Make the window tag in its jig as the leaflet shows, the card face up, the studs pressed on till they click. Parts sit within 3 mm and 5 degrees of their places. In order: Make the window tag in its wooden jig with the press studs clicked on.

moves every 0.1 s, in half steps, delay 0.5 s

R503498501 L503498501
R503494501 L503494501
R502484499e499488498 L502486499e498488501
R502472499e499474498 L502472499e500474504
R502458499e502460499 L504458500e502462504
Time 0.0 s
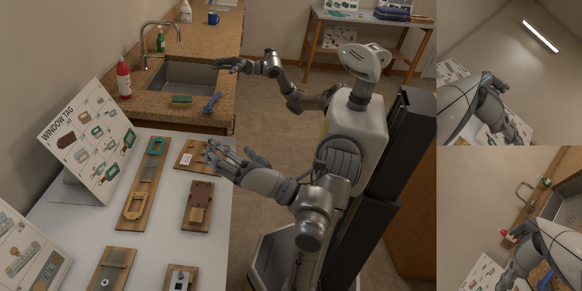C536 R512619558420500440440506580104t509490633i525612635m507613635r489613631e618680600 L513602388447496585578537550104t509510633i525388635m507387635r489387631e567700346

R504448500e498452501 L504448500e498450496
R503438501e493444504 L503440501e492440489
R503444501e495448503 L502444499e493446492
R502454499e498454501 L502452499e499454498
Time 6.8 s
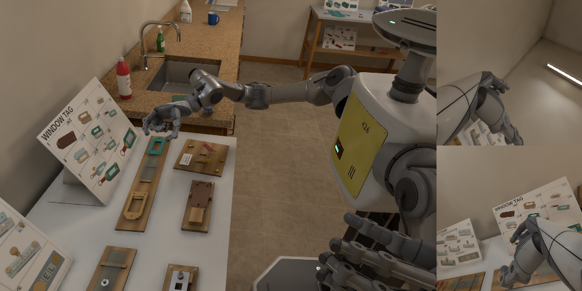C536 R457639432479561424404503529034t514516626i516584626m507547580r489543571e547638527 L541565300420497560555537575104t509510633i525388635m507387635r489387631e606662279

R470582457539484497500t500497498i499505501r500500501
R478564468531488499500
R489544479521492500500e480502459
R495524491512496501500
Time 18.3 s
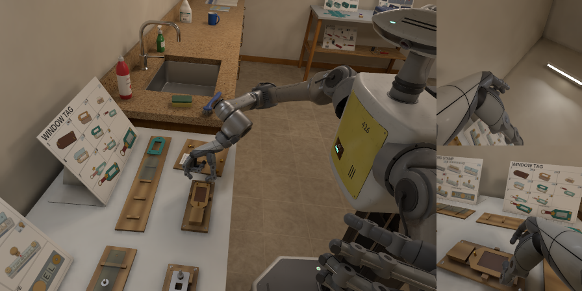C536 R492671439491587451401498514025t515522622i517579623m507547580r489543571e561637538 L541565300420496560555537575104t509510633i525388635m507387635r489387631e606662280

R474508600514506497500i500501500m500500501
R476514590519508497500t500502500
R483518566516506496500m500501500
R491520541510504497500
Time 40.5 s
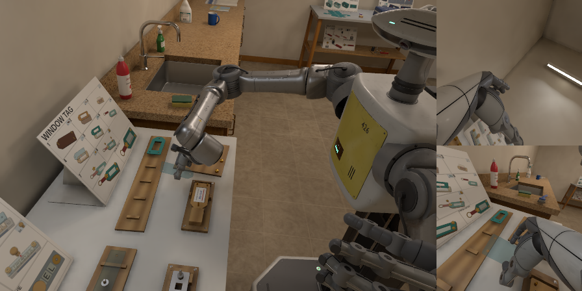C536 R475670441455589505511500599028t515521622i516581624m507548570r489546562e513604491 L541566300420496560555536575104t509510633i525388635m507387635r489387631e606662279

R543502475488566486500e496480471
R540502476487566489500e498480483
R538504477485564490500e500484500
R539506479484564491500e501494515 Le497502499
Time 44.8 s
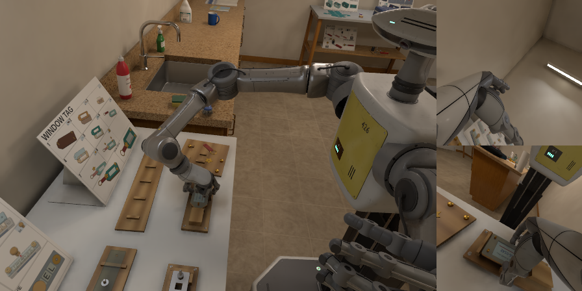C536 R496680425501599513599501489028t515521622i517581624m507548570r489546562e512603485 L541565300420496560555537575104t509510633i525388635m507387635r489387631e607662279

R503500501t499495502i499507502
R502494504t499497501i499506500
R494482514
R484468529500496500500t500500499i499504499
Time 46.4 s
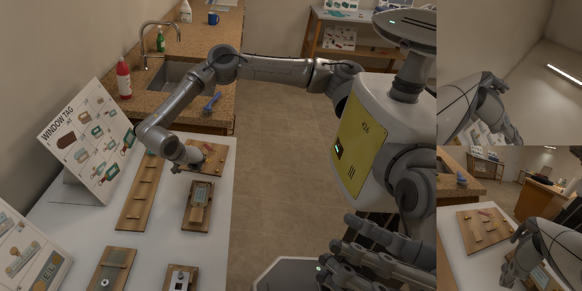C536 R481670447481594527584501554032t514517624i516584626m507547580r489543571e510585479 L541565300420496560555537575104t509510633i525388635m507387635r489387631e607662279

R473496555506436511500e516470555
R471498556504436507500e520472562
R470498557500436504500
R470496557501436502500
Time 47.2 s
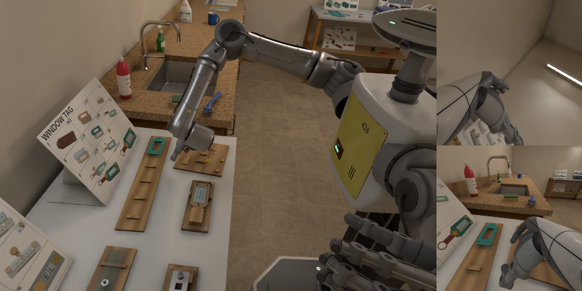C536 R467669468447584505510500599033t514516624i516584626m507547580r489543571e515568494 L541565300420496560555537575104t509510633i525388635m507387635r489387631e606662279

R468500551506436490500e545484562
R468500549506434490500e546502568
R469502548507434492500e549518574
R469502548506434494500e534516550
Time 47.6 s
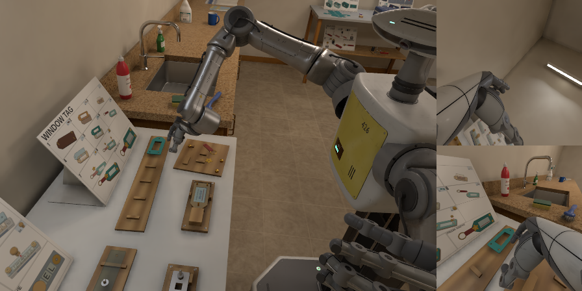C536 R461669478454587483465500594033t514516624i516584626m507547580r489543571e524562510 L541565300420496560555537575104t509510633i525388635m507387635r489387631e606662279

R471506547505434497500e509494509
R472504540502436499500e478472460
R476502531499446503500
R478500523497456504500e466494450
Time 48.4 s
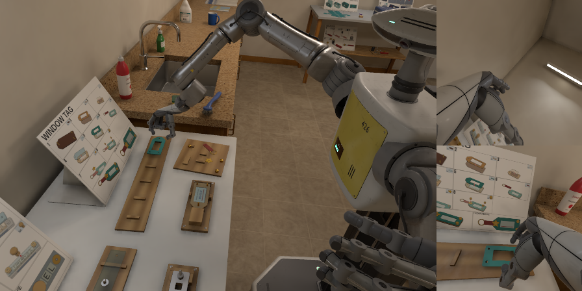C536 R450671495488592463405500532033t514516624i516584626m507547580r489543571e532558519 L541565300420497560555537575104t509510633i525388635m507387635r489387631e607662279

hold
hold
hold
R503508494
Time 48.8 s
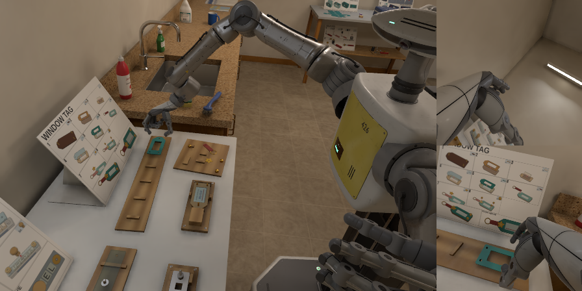C536 R447673498496592461401500511033t514516624i516584626m507547580r489543571e528560516 L541565301420497560555537575104t509510633i525388635m507387635r489387631e607662279

R501518486499500503500
R501526481
R501528481501502502500
R501528486501502502500
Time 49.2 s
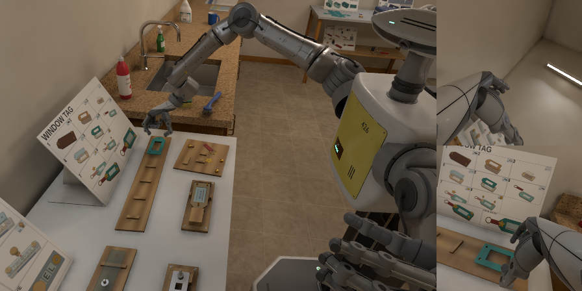C536 R447673498496592461401500511033t514516624i516584626m507547580r489543571e528561516 L541565300420497560555537575104t509510633i525388635m507387635r489387631e607662279

R502522487
R502518495
R503512496
R503508501
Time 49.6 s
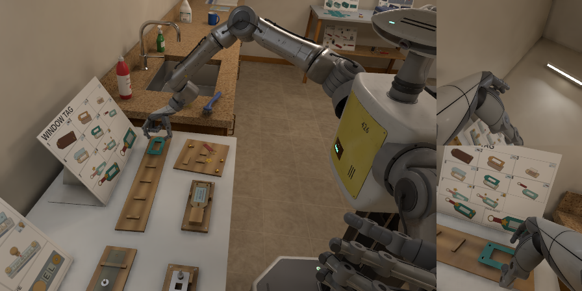C536 R447678495495592461401499511033t514516624i516584626m507547580r489543571e527565517 L541565300420497560555537575104t509510633i525388635m507387635r489387631e607662279

R503502501
hold
hold
Rt500502498i500499498
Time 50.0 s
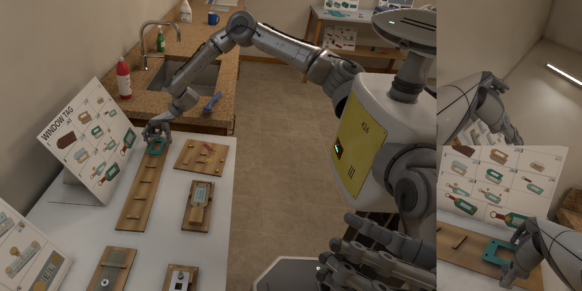C536 R447682493495592461401499511033t514516624i516584626m507547580r489543571e527569517 L541565300420497560555537575104t509510633i525388635m507387635r489387631e607662279

Rt501505498i501496498
Ri501496498
Ri501496499
Rt499500502i500498500
R502500499t500503501i501495499m500500497r500501497
Rt500504501i500496499r500500497
Rt500504500m500500496r500500497
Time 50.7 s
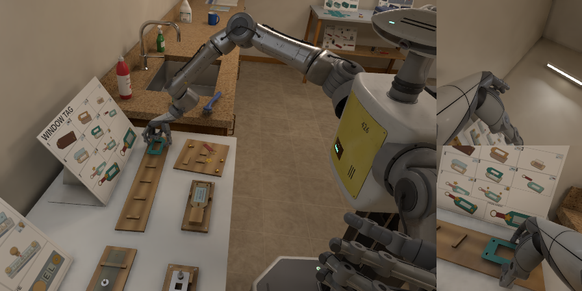C536 R447683493494592461401499511030t514519623i516582624m507547580r489543571e527570518 L541565300420497560555537575104t509510633i525388635m507387635r489387631e607662279

R503500501i500496499m500500497r500500497
R501498502m500500497r500500497
Rm500500497r500500497
R502494499t501505499i501495499m500500497r500501497
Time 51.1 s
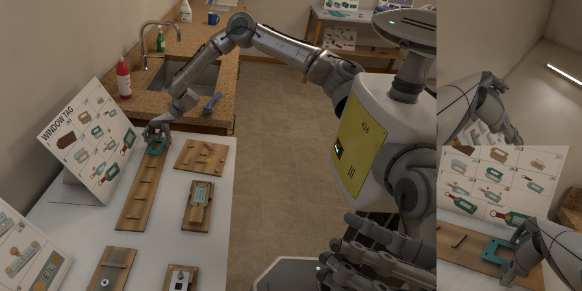C536 R447683493494592461401499511030t514519624i517582624m507547579r489544569e527570518 L541565300420496560555537575104t509510633i525388635m507387635r489387631e607662279

R502490499
R503482501m500500497r500501498
R503478501
R503474501m500501498r500501499
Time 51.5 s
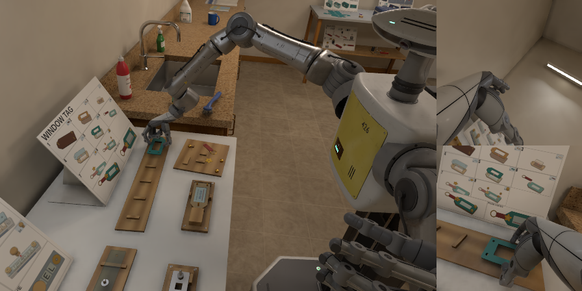C536 R447682493495592461401499511029t514519624i516582624m507547575r489543566e527569517 L541565300420497560555537575104t509510633i525388635m507387635r489387631e607662279

R501474502
R501478502
R503484501
hold
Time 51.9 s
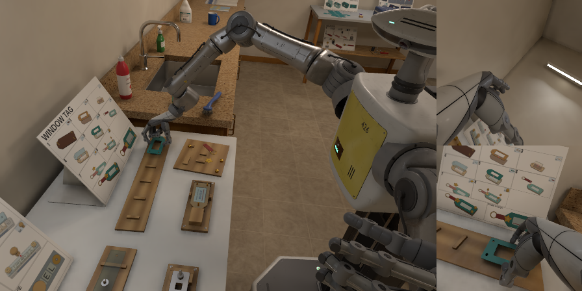C536 R447680493494592461401499511029t514519624i517582624m507547571r489545563e527567517 L541565300420497560555537575104t509510633i525388635m507387635r489387631e607662279

hold
hold
R508490493500510500500
R516480487500522500500
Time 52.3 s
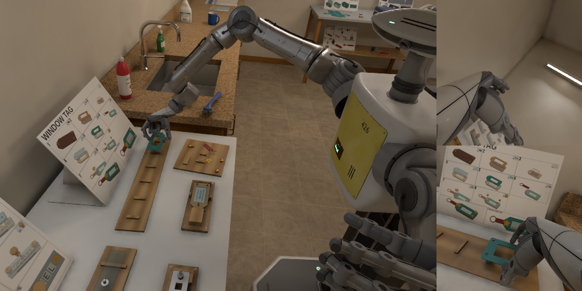C536 R447676493494592461401499511030t514519624i517582624m507548570r489545562e528563516 L541565300420497560555537575104t509510633i525388635m507387635r489387631e607662279

R525476475500542500500
R536480465500558500500
R546486455498564501500
R548488454498566501500
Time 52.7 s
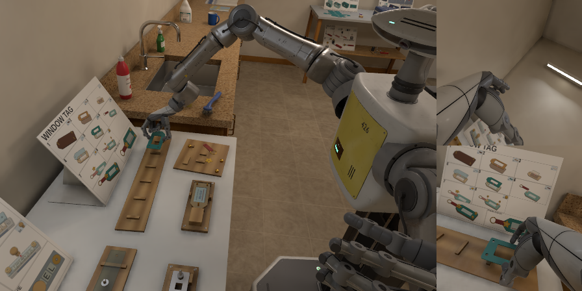C536 R447675493494592461401499512030t514519624i517582624m507548570r489545562e528562516 L541565300420497560555537575104t509510633i525388635m507387635r489387631e607662279

R548490449498566501500
R548492445498566501500
R548494442496566502500
R550498441496566502500e445516423
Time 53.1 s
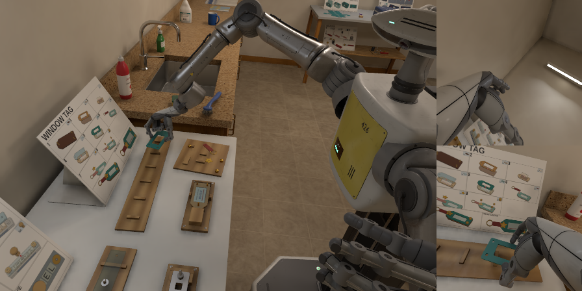C536 R452671487482592465410499543030t514519624i517582624m507548570r489545562e534562524 L541565300420496560555537575104t509510633i525388635m507387635r489387631e607662279

R550500441499566503500
R547498440501566502500
R549500439500566500500
R547502440500566500500e455528404
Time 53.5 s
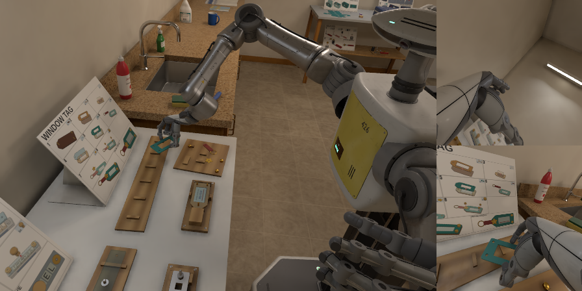C536 R461669477466591475439499579030t514519624i517582624m507548570r489545562e529566519 L541565300420497560555537575104t509510633i525388635m507387635r489387631e606662279

R547504440500566500500e461530407
R546502441500566500500e469538417
R546504441499566498500e475546429
R544506442499566498500e480542429
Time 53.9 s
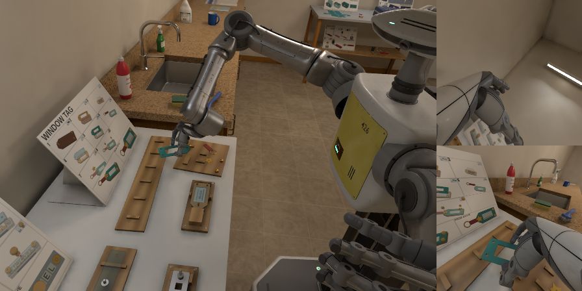C536 R471668465456590495487500599030t514519624i517582624m507548570r489545562e518570502 L541565300420497560555536575104t509510633i525388635m507387635r489387631e606662279

R542506443497566499500e485522426
R542506443497566499500e490516435
R540506444496566497500e493516440
R541506446496568497500e495520453
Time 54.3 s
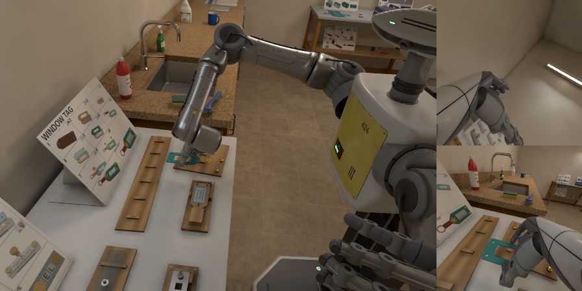C536 R480668455458590513528500596030t514519624i517582624m507548570r489545562e512577486 L541565300420497560555536575104t509510633i525388635m507387635r489387631e607662279

R538508448496568500500e496530468
R536510449496566500500e498538483
R533512452496566500500
R531512456496566500500
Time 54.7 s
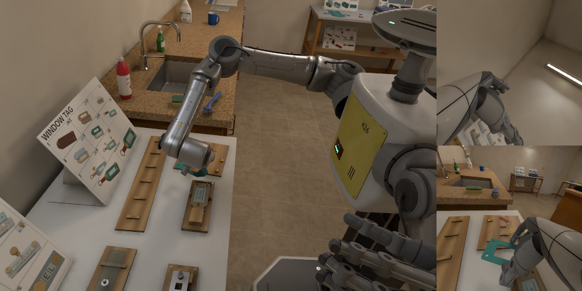C536 R489669444469590529568500573030t514519624i517582624m507548570r489545562e509581473 L541565300420497560555536575104t509510633i525388635m507387635r489387631e607662279

R527514462496564502500
R521514468498556501500
R512514480498540501500
R505514488498526501500
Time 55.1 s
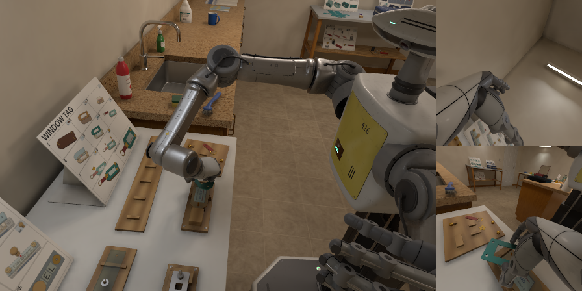C536 R497671433486591539594500534030t514519624i517582624m507548570r489545562e509587469 L541566300420497560555537575104t509510633i525388635m507387635r489387631e606662279

R503510496498514501500
hold
hold
hold
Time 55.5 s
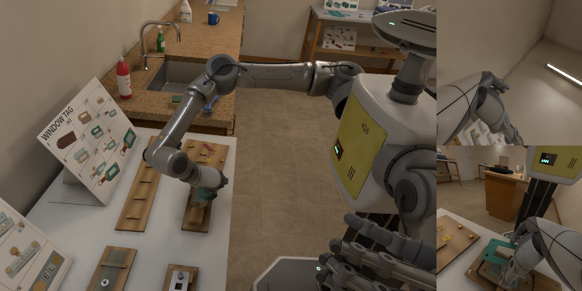C536 R503673425502591541600500494030t514519624i517582624m507548570r489545562e509593471 L541565300420497560555537575104t509510633i525388635m507387635r489387631e606662279

hold
hold
hold
R502500504
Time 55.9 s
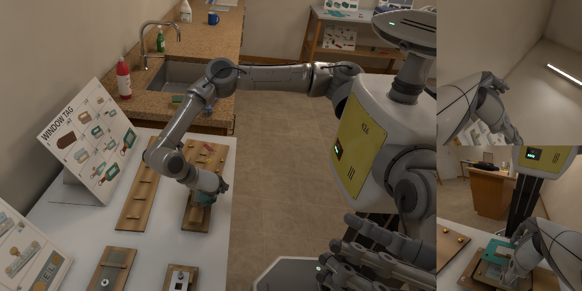C536 R503675424505592540599501485030t514519624i517582624m507548570r489545562e509595472 L541565300420496560555537575104t509510633i525388635m507387635r489387631e606662279

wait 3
R494496501504498500500
R485494501509498500500
R476496502509500500500
R474498503
R477500503
R484500504
R492500502
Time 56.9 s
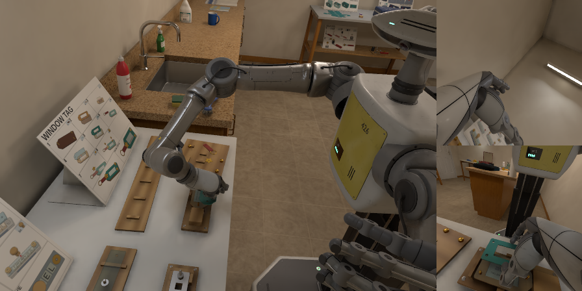C536 R502675425505591542599501486030t514519624i517582624m507548570r489545562e509595470 L541565300420496560555537575104t509510633i525388635m507387635r489387631e606662279

R496502502
R499504503
R502506504
R502506504
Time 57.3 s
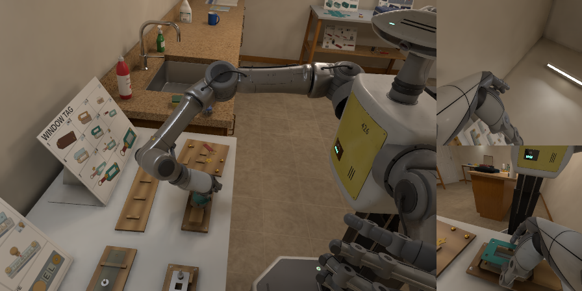C536 R497675425506589544599501486030t514519624i517582624m507548570r489545562e509596466 L541565300420497560555537575104t509510633i525388635m507387635r489387631e606662279

R503506501
R503506501
R503506501
R504508503
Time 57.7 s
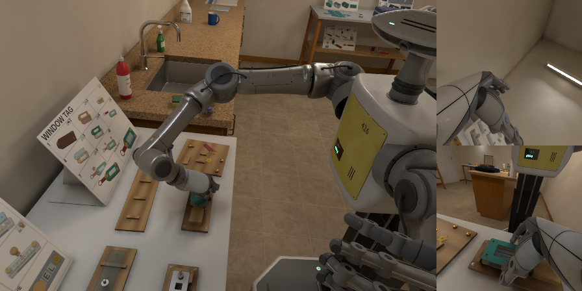C536 R495676425505589545599501486030t514519624i517582624m507548570r489545562e509597466 L541565300420496560555537575104t509510633i525388635m507387635r489387631e606662279

R504506503
R501504502
R501502502
hold
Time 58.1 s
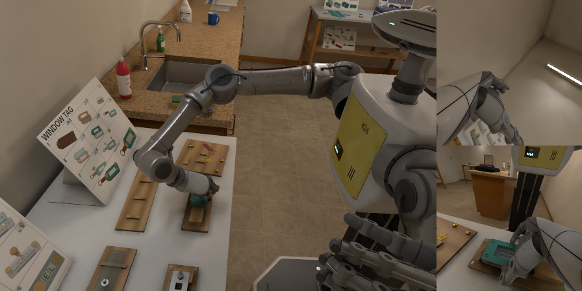C536 R495677425505589545599501486030t514519624i517582624m507548570r489545562e509598465 L541565300420496560555537575104t509510633i525388635m507387635r489387631e606662279

hold
hold
Rt501503499i500498499
Rt500499500i500499500
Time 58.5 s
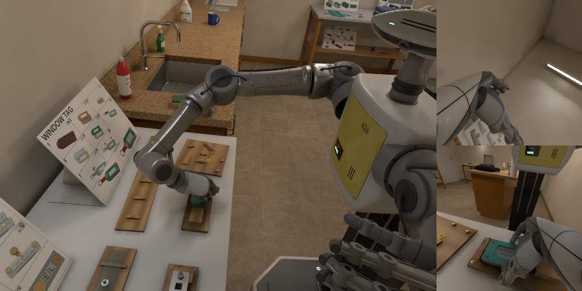C536 R495679425505589545599501486030t514519624i517582624m507548570r489545562e509599465 L541565300420496560555537575104t509510633i525388635m507387635r489387631e606662279

Rt500499501i500501500
Rt500499502
Rt500498502i500502501
Ri500504503m500499505r500499504
Rr500499505
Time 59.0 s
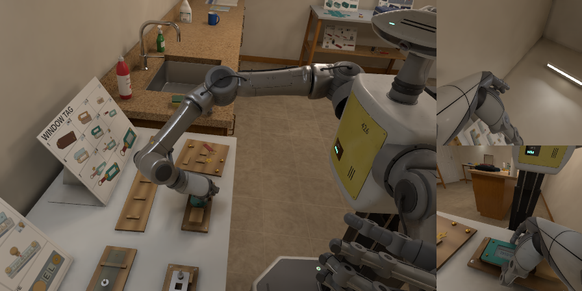C536 R495679425505589544599501486030t514519623i517582624m507548570r489545562e509599465 L541565300420496560555537575104t509510633i525388635m507387635r489387631e606662279

Rt500497500r500499504
R501498502
R501496502t499496501
R503486510t501502498i500496497m500500506r500499505
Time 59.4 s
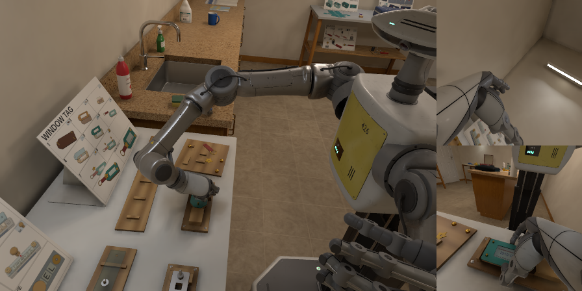C536 R495679425505589544599501486032t514518625i517584625m507547571r489545563e509599465 L541565300420496560555537575104t509510633i525388635m507387635r489387631e606662279

R506470524t502508497i500493497
R510462552498492501500t502511497i500490498
R512462585497482499500t502509498i501490499
R515470608502472499500i501490500
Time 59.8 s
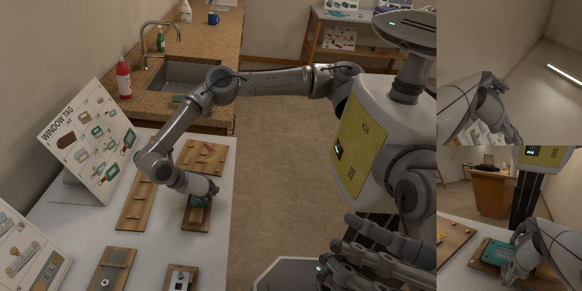C536 R495678425505589544599501486035t514516625i517586627m507547575r489544567e509599465 L541565300420496560555537575104t509510633i525388635m507387635r489387631e606662279

R517480616511468499500i501495500
R519488615518466499500i500495500
R516492614521466500500t500503501i500497500
R516496614511464499500t500504501
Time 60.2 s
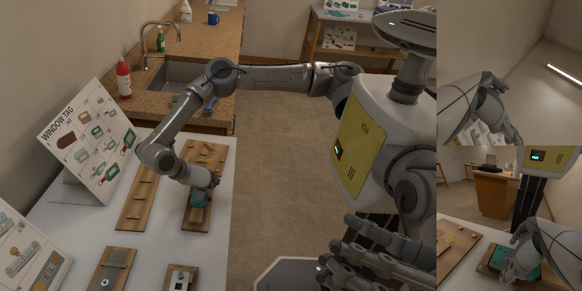C536 R497672434502590544600502492020t516526622i517576624m507547580r489543572e509592475 L541565300420496560555537575104t509510633i525388635m507387635r489387631e606662279

R517498616495464496500t501504500e526462577
R515502612479464491500t500502499i500497499
R513504604466468484500t500502500i500499500
R510508595463470481500
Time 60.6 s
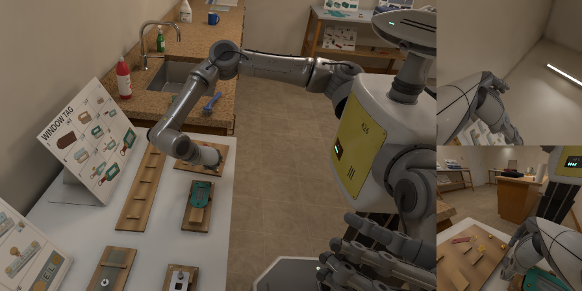C536 R500669461489585551598501519013t516529622i518569624m507547580r489543572e511584488 L541565300420496560555537575104t509510633i525388635m507387635r489387631e606662279

R506510583465472481500
R505514563474476485500
R503516544485484490500
R503514523494490494500
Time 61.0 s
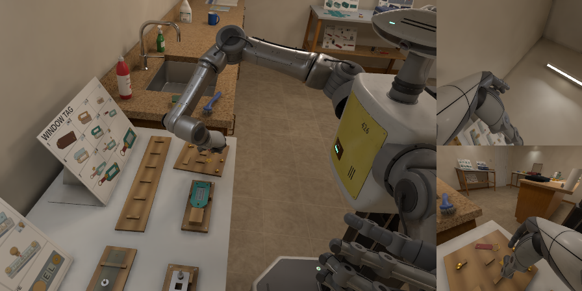C536 R502670479484592536592500540009t517532622i518567624m507547580r489543572e519577507 L541565300420496560555537575104t509510633i525388635m507387635r489387631e606662279

R502506508499496498500
hold
hold
hold
